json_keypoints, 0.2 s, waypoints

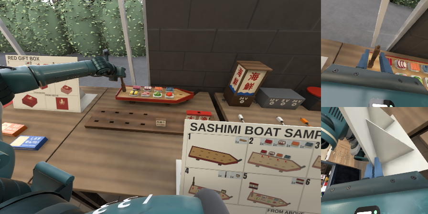R 337 -363 907, -46 77 -44, 83 21 -51, 3. L 646 467 921, 80 20 -56, 24 -97 0, 30. Base. Head 20 40. Camera 110 29 1219, 73 26 -64, 34 -94 0
{"right": {"points": [392.7, -455.3, 959.5, 327.4, -365.4, 912.7, 346.4, -360.6, 901.0]}, "left": {"points": [549.6, 443.1, 988.0, 651.9, 442.6, 920.5, 640.1, 491.2, 920.7]}, "base": [0.0, 0.0, 0.000], "head": [0.346, 0.691]}

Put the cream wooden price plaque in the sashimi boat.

{"right": {"points": [392.8, -455.6, 959.2, 328.2, -365.2, 912.7, 345.2, -360.8, 902.2]}, "left": {"points": [537.4, 440.3, 994.1, 639.7, 439.7, 926.5, 627.8, 488.4, 926.7]}, "base": [-0.1, 0.0, 0.000], "head": [0.345, 0.690]}
